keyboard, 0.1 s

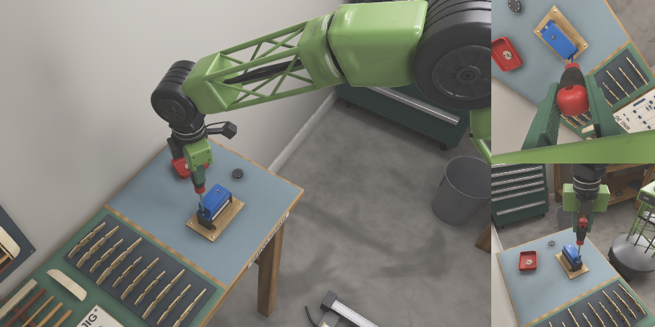R -112 799 593, 2 100 -1, 44 -1 -90, 31. Base. Camera 1886, -1 79 62, 100 1 0

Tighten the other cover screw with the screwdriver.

> q9 x29
